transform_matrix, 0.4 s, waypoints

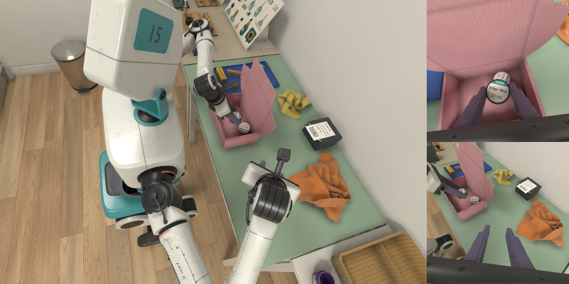R 374 -245 249, 48 47 -74, 70 -71 0, 38. L 406 62 101, 58 -3 -82, -5 -100 -1, 53. Base. Camera 75 -427 844, 23 45 -86, 95 -30 10
right matrix: 0.529 0.702 0.477 0.374 0.520 -0.712 0.472 -0.245 0.671 -0.001 -0.742 0.249; gripper: 0.038
left matrix: 0.814 -0.054 0.578 0.406 -0.048 -0.999 -0.026 0.062 0.579 -0.007 -0.815 0.101; gripper: 0.053
base: 0.000 0.000 0.000

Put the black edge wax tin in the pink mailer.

right matrix: 0.527 0.703 0.477 0.374 0.520 -0.711 0.474 -0.244 0.672 -0.002 -0.740 0.250
left matrix: 0.815 -0.019 0.579 0.402 -0.015 -1.000 -0.013 0.048 0.579 0.002 -0.816 0.042; gripper: 0.047
